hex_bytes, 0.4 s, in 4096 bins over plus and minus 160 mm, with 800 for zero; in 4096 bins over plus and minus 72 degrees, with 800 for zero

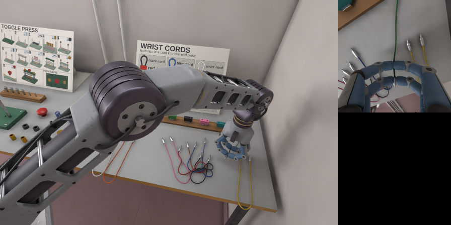R 240 576 423, -4 100 -5, 80 1 -60, 0, tips 18 -7 131, 18 5 130, -18 9 130, -18 -9 131. Camera 622, 2 67 74, 100 -3 0

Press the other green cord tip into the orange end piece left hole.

7E97FE6A4800800800FEE8008187E78007D97DA8007D97E08008267DA
